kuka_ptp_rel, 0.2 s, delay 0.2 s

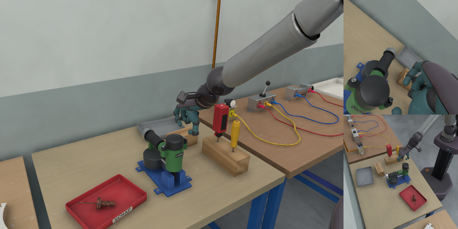R joints 9 25 -4 105 -32 11 42, 587 -131 1052, 5 -3 -100, 91 -42 6, 26, tips 17 18 107, 16 76 108, 7 44 74, -10 40 66, -22 39 60. Torso joints 748. Camera 234 522 1455, 48 -77 -42, -84 -53 2

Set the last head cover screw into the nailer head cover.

GRIP(9.4)
SET_thumb({thumb_x 0.5, thumb_y 4.2, thumb_z -0.8})
SET_index({index_x 1.0, index_y -5.6, index_z -1.2})
SET_ring({ring_x 0.0, ring_y 0.5, ring_z -1.0})
SET_little({little_x 0.4, little_y 0.0, little_z -1.0})
